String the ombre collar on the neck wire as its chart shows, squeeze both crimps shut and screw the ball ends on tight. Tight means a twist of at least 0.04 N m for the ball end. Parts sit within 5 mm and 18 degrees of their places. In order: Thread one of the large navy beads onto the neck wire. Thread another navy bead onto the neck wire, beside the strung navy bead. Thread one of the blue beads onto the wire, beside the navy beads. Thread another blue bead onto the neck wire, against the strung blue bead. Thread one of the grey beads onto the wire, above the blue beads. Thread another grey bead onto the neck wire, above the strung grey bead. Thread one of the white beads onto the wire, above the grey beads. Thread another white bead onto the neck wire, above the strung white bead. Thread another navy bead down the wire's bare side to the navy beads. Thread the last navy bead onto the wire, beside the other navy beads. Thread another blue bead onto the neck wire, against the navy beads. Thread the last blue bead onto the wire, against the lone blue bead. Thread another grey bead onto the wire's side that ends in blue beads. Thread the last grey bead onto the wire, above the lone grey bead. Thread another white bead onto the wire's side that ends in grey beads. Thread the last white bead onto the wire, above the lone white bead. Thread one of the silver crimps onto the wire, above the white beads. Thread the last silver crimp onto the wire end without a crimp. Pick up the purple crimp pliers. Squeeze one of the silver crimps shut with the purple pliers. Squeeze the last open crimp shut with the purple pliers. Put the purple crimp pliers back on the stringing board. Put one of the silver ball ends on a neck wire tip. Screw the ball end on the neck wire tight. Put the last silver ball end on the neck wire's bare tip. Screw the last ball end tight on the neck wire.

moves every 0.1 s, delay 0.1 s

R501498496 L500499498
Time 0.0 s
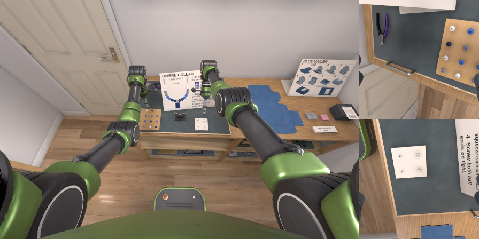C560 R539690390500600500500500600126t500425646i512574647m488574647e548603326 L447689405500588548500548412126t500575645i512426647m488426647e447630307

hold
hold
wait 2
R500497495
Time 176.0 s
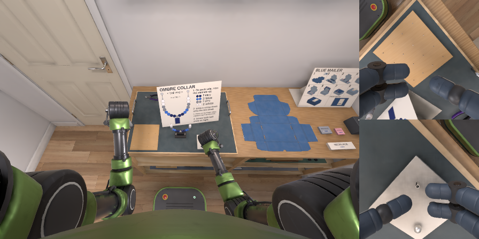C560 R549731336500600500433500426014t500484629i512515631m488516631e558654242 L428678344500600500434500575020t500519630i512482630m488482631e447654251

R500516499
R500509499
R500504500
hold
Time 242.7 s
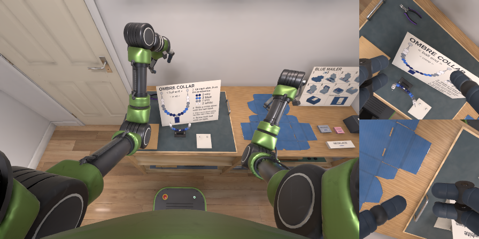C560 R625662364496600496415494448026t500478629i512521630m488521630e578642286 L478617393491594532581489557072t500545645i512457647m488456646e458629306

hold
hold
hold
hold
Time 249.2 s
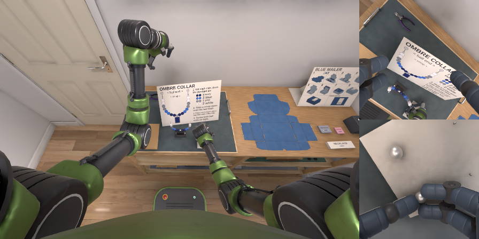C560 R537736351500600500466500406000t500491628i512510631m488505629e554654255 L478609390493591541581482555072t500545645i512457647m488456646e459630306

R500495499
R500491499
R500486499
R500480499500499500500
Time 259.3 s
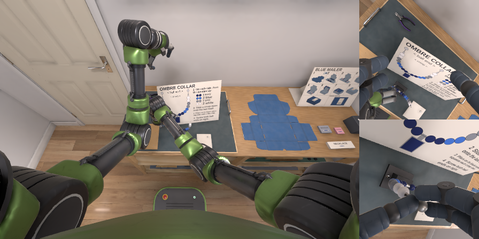C560 R488695360550581529571442540000t500491629i512504628m488512631e527641282 L479609390493591541581482555072t500545645i512457647m488456646e459630306

R504499500500566500500
R504499499500564500500
R504499498501561501500t500503498m500495497
R504499498501553501500t500501499m500498499
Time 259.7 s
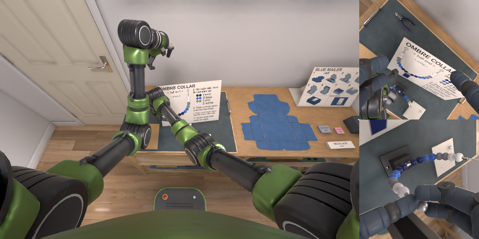C560 R489695359556581482577441476000t500491630i512504628m488512631e522632293 L479609390493591541581482555072t500545645i512457647m488456646e459630306

R503499498501542500500t500499500i500501500m500501500
R502499498500526500500t500498500i500502500m500502500
R502499497500510500500t500496500i500504500m500503500
R501499498500490500500t500496500i500505500m500504499
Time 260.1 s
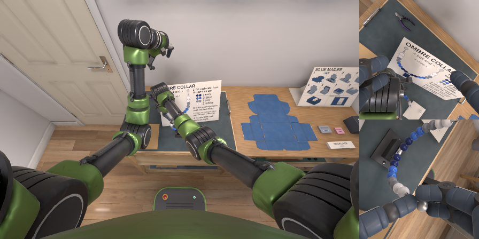C560 R490695358541581459558442443003t500489630i512506628m488514632e523629298 L479609390493591541581482555072t500545645i512457647m488456646e459630306

R500499498500473500500t500495500i500507501
R498499499500458500500t500497500i500506502m500499500
R498499499500447500500m500498500
R497499499500440500500i500503501
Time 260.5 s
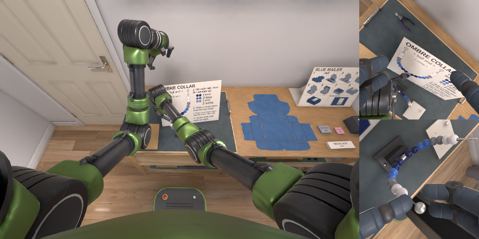C560 R490695358553581476574442467013t500484630i512512630m488516631e522630295 L479609390493591541581482555072t500545645i512457647m488456646e459630306

R497499499500436500500
R497499498500435500500
R498500498500434500500
R498500497500434500500
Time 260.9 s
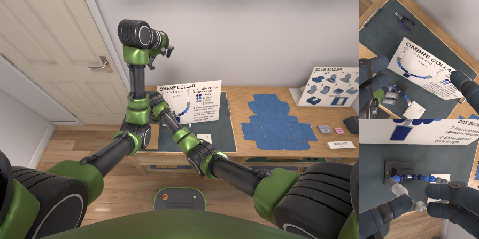C560 R489695360554581522576442530013t500484630i512515630m488515631e525638286 L479609390493591541581482555072t500545645i512457647m488456646e459630306

R499500497500434500500
R499499496500434500500
R500499496500435500500
R500500496500435499500
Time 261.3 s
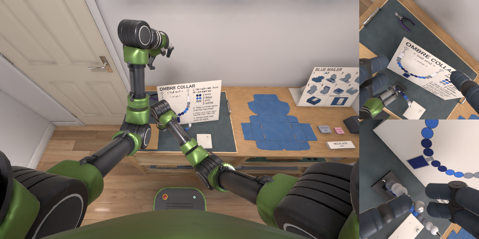C560 R487695360520581555529442576013t500484630i512515630m488515631e533645275 L479609390493591541581482555072t500545645i512457647m488456646e459630306

R500500496500434499500
R500500496500434499500
R501499496500434500500
R502499496500434500500
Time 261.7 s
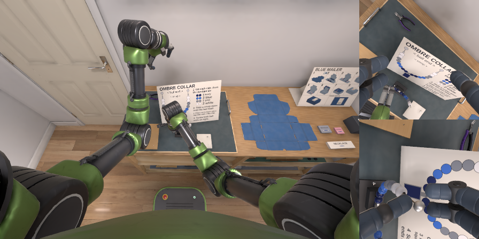C560 R486695359474581552463442573013t500484630i512515630m488515631e540649270 L479609390493591541581482555072t500545645i512457647m488456646e459630306

R503499496500434500500
R503500497500434499500
R503500498500434499500
R503499498500434499500
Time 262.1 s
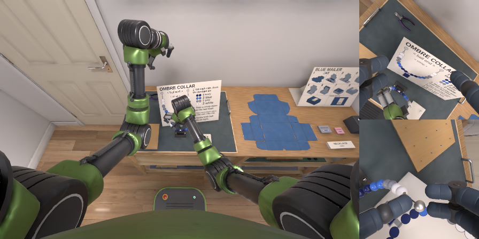C560 R486695357444581516422442522013t500484630i512515630m488515631e542648274 L479609390493591541581482555072t500545645i512457647m488456646e459630306

R503499499500434500500
R504499499500434500500
R504499500500434500500
R503499501501434500500
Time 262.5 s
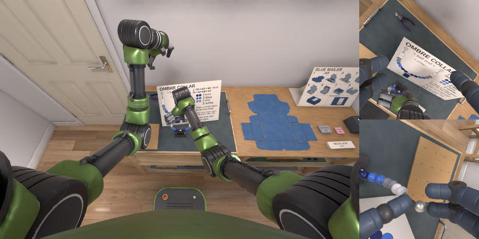C560 R487695356451581469431442457013t500484630i512515630m488515631e539643285 L479609390493591541581482555072t500545645i512457647m488456646e459630306

R502499501501434500500
R502499501501436500500
R501498502501439500500t500505500i500496500m500495500
R501499502501448500500i500495500
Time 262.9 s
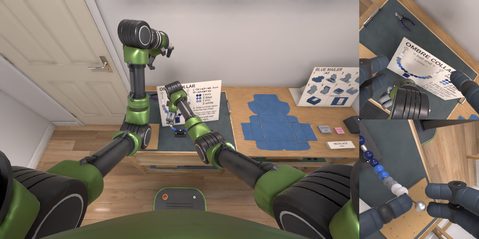C560 R489695356489581443484441420013t500484630i512515630m488515631e532634296 L479609390493591541581482555072t500545645i512457647m488456646e459630306

R500499502501458500500t500505500i500495500m500495500
R501500501501474500500t500501499i500495500m500499499
Ri500495500m500500499
R502499499500497500500i500495500
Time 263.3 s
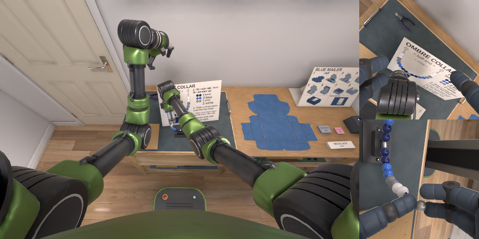C560 R490695357517581444523442422005t500488630i512509631m488512631e527630299 L479609390493591541581482555072t500545645i512457647m488456646e459630306

R501499499t500502499i500500499m500498499
Rt500504498i500500499m500496499
Rt500506497i500499498m500495498
R501499499500502500500m500495498
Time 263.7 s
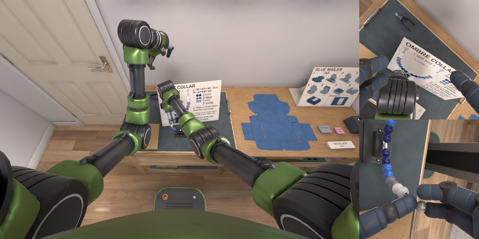C560 R489695357517581444524442422002t500490629i512506630m488512631e526629299 L479609390493591541581482555072t500545645i512457647m488456646e459630306

R501499498500513500500t500504498
R502499497500527500500t500501500i500501501m500496499
R502499496500542500500
R501499496500553500500m500496498
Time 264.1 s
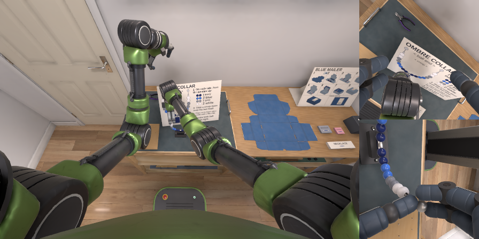C560 R490695357505581442507442419001t500490629i512506629m488512631e528630299 L479609390493591541581482555072t500545645i512457647m488456646e459630306

R501499496500560500500
R500499496500563500500i500501500
R499500495500565500500
R498500496500566500500
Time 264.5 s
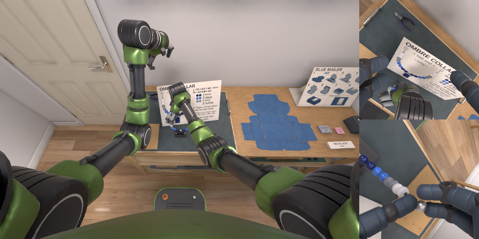C560 R488695356464581454450442436002t500490629i512507630m488511631e535637292 L479609390493591541581482555072t500545645i512457647m488456646e459630306

R498500497500566500500
R498499498500566500500
R497499498500566500500
R496499499499566500500
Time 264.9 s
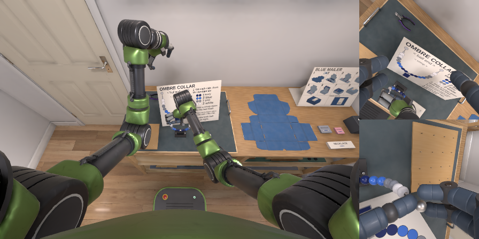C560 R487695356442581496419442494003t500489629i512507630m488511631e541645280 L479609390493591541581482555072t500545645i512457647m488456646e459630306

R497499500499565500500
R497499500500565500500i500499500
R498499501500566500500t500503498m500496497
R498499501500566500500t500504497i500499499m500495497
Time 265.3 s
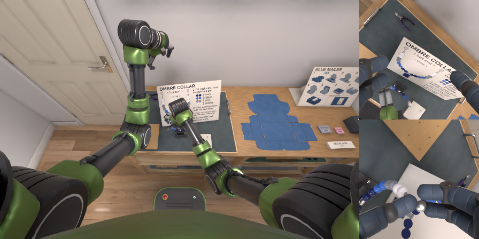C560 R486695357458582540440442556002t500489630i512507630m488511631e542649271 L479609390493591541581482555072t500545645i512457647m488456646e459630306

R499499502500566500500i500499499
R499499502500566500500t500505498i500498499
R500499502500566500500t500504498
R500499502500566501500m500494497
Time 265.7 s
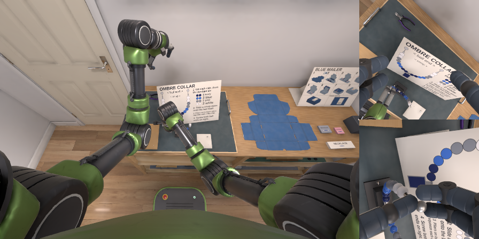C560 R486695359501582558501442582001t500490629i512505629m488511631e538648271 L479609390493591541581482555072t500545645i512457647m488456646e459630306

R501499502500566500500
R502499501500566500500
R503499501500566500500
R503499501501566500500
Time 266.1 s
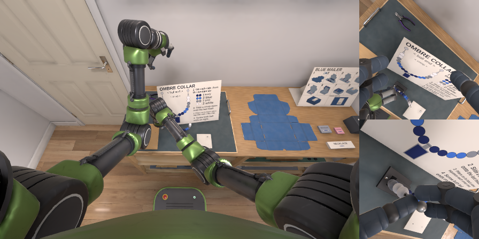C560 R488695360544581538561442554000t500490629i512504628m488511631e529643279 L479609390493591541581482555072t500545645i512457647m488456646e459630306

R504499500501566500500
R504498499501566501500
R504498499501564501500
R504499499500561501500t500503499m500495498
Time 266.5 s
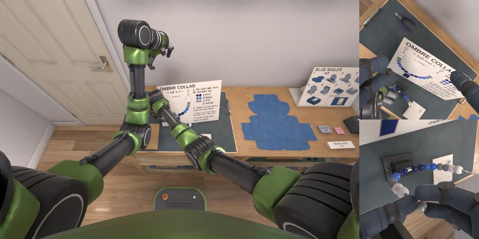C560 R489695359558581494581442491000t500490629i512504628m488511631e523634290 L479609390493591541581482555072t500545645i512457647m488456646e459630306

R503499498500553501500t500501499m500498499
R502499498500542500500t500499500i500501500m500501500
R502499497501526500500t500498500i500502500m500502500
R502498498501510500500t500497500i500504500m500503500
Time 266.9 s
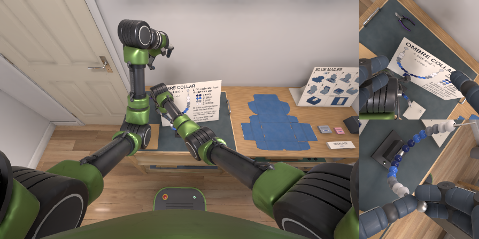C560 R490695358543581461560442446002t500489629i512505628m488513631e523629297 L479609390493591541581482555072t500545645i512457647m488456646e459630306

R501499498500490500500t500496499i500505500m500503499
R500499499500473500500
R498499499500458500500t500498500i500505501m500500499
R498499499500447500500t500499501i500505502m500499500
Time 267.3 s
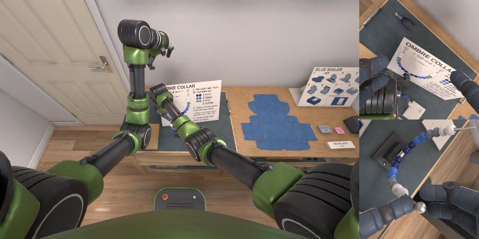C560 R490695358549581468568442455010t500485628i512510628m488516630e523629297 L479609390493591541581482555072t500545645i512457647m488456646e459630306

R497499499500440500500
R498500498500436500500
R498500498500435500500
R498500497500434500500
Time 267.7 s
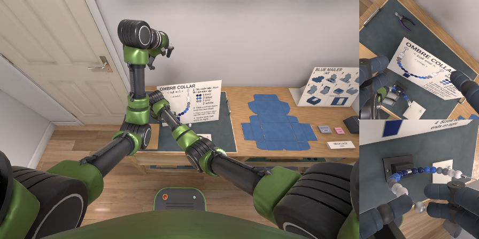C560 R489695359557581510580442514013t500484629i512514630m488515630e524635289 L479609390493591541581482555072t500545645i512457647m488456646e459630306

R498499497500434500500
R498499497500434500500
R498499497500434500500
R499500497500435499500
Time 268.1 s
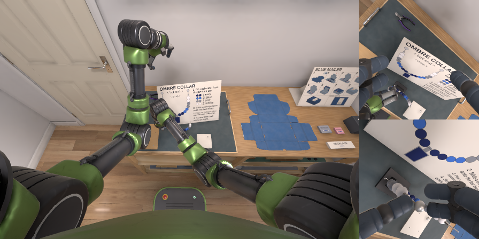C560 R487695360531581549544442568013t500484629i512514630m488515630e531644278 L479609390493591541581482555072t500545645i512457647m488456646e459630306

R500500496500435499500
R500500496500434500500
R501499496500434500500
R501499496500434500500
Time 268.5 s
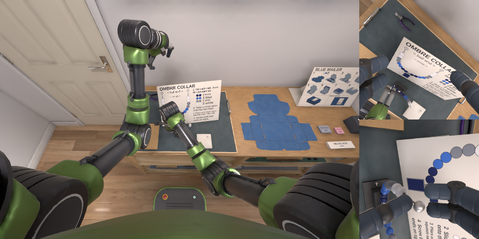C560 R486695359485581556479442579013t500484629i512514630m488515630e539648271 L479609390493591541581482555072t500545645i512457647m488456646e459630306

R502500496500434499500
R502500496500434499500
R503499497500434500500
R503499497500434500500
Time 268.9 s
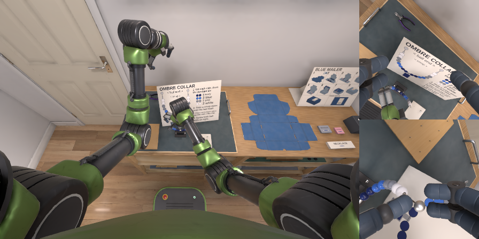C560 R486695358448581527428442538013t500484629i512514630m488515630e542649272 L479609390493591541581482555072t500545645i512457647m488456646e459630306

R504499498500434500500
R504499498500434500500
R504499500501434500500
R503499500501434500500
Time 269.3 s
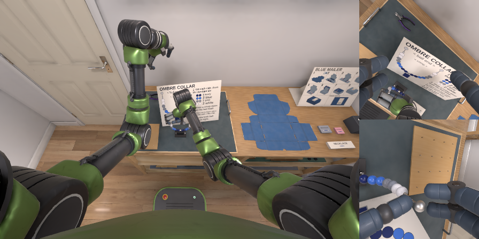C560 R487695356445581480424441473013t500484629i512514630m488515630e540644282 L479609390493591541581482555072t500545645i512457647m488456646e459630306

R503499501501434499500i500501500
R502499501501434499500
R502499501501436500500
R501499502500439500500t500504500i500496500m500496500
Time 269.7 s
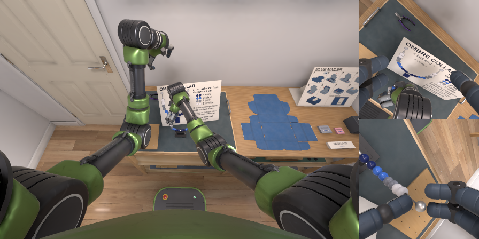C560 R488695356478581446469442425013t500484629i512515630m488515630e534636293 L479609390493591541581482555072t500545645i512457647m488456646e459630306

R501499502501447500500t500505500m500495500
R500499502501458500500t500505500i500495500m500495500
R501499501501474500500i500495500m500498500
Rt500499500i500495500m500500499
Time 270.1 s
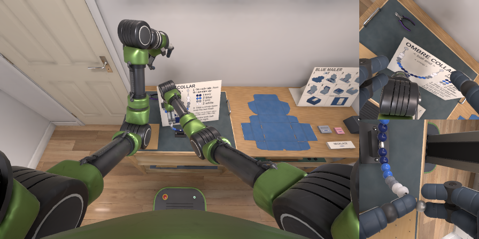C560 R489695357514581444519442421005t500489630i512510630m488511631e527630299 L479609390493591541581482555072t500545645i512457647m488456646e459630306

Ri500495500m500500499
Rt500502499i500500499m500498499
Rt500505498i500500499m500496499
Rt500506497
Rt500503499
R501499498m500496498
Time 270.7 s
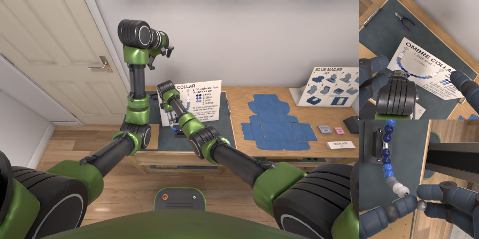C560 R490695357517582445523442422002t500490629i512506630m488512631e526630299 L479609390493591541581482555072t500545645i512457647m488456646e459630306

Rt500502499
Rt500503498
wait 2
R502500498500513500500
R502499497500527500500m500495498
R502499496500543500500i500499500
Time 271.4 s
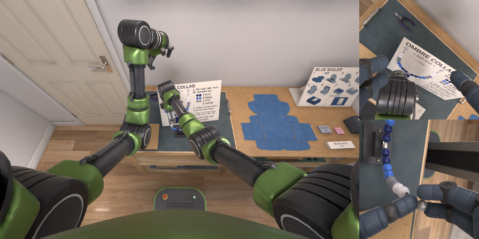C560 R490695357515582444520442421002t500490629i512506630m488511631e527630299 L479609390493591541581482555072t500545645i512457647m488456646e459630306

R502499496500553501500
R501499496500560500500t500503498
R501500495500563500500t500504498m500495497
R499500495500565500500i500499499m500494497
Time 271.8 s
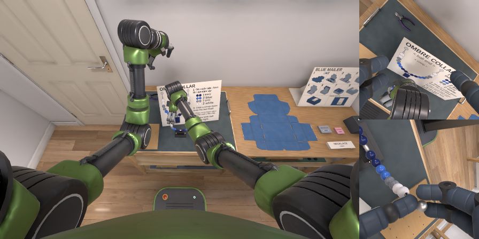C560 R489695356480582446471442424001t500490629i512506630m488511631e533635294 L479609390493591541581482555072t500545645i512457647m488456646e459630306

R498500496500566500500
R498499497500566500500t500504498
R498499498500566500500
R497499498500566500500
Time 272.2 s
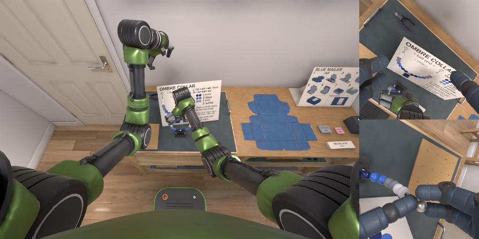C560 R488695356446582479424442469001t500490629i512505629m488511631e540644283 L479609390493591541581482555072t500545645i512457647m488456646e459630306

R496499499499566500500m500494497
R497499499500565501500
R497499500500565501500
R498499501500566500500
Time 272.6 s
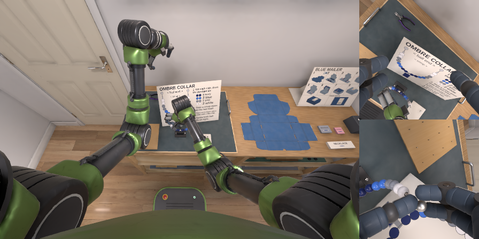C560 R486695357448582525426442535001t500490629i512505629m488511631e542649272 L478609390493591541581482555072t500545645i512457647m488456646e459630306

R498499502500566500500
R498499502500566500500
R499499502500566500500
R500499502500566500500
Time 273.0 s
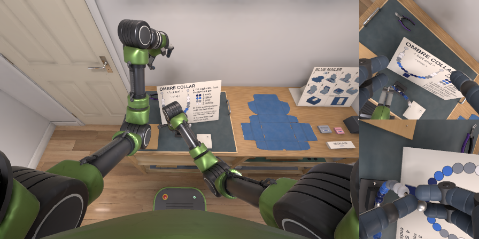C560 R486695358483581556476442578001t500490629i512505629m488511631e540649270 L479609390493591541581482555072t500545645i512457647m488456646e459630306

R501499502500566501500
R501499502500566501500
R502499501500566501500
R503499501500566500500
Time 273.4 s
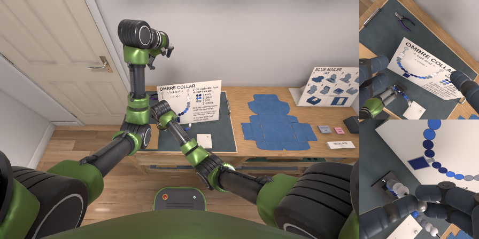C560 R487695360529581550541442570001t500490629i512505629m488511631e532645276 L479609390493591541581482555072t500545645i512457647m488456646e459630306

R503499501500566500500
R504499500500566500500
R504499499500566501500
R504499499501564501500
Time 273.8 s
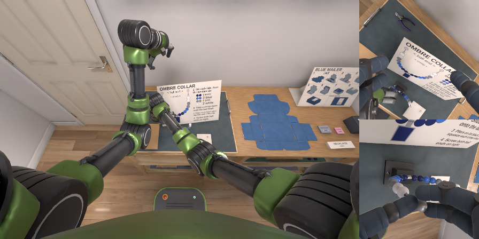C560 R489695360557581512579442517001t500490629i512505629m488511631e524636287 L479609390493591541581482555072t500545645i512457647m488456646e459630306

R504499498501561500500t500503499m500495497
R504499498500553500500t500501500m500498499
R503499498500542500500t500499500i500501500m500501500
R502499498500526501500t500498500i500502500m500502500
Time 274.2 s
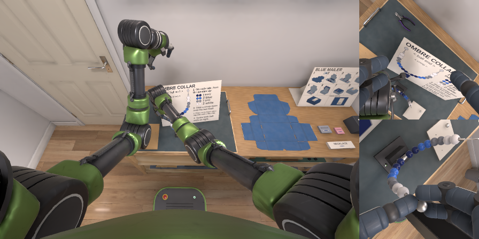C560 R490695358550581469569442457001t500490630i512505629m488511631e522630296 L479609390493591541581482555072t500545645i512457647m488456646e459630306

R502498498501510500500t500497499i500504500m500503500
R501499498501490500500t500496499i500505500m500504499
R500499498501473500500t500497500m500503500
R498499499500458500500i500505501m500501500
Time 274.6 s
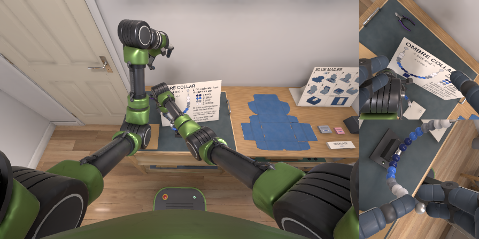C560 R490695358543581461560442445008t500487629i512508629m488515631e523629297 L479609390493591541581482555072t500545645i512457647m488456646e459630306

R498499499500447500500m500499500
R497499499500440500500t500499500i500503501
R497499499500436500500i500502501
R497499498500435500500
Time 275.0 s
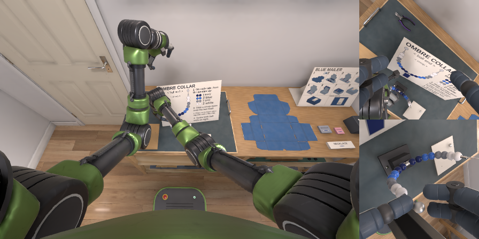C560 R490695359557581492581442489012t500485629i512513629m488515631e523634291 L479609390493591541581482555072t500545645i512457647m488456646e459630306

R498500497499434500500i500501501
R498500497500434500500
R499500497500434500500
R499500497500435500500
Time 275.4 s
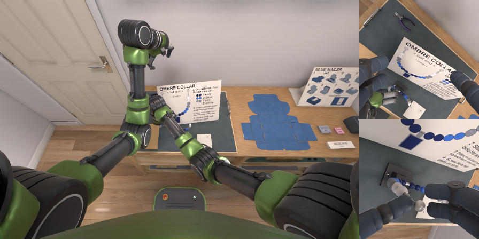C560 R488695359544582537563442552013t500484629i512514630m488515630e529642280 L479609390493591541581482555072t500545645i512457647m488456646e459630306

R499499496500435499500
R500499496500434499500
R500500496500434500500
R501500496500434500500
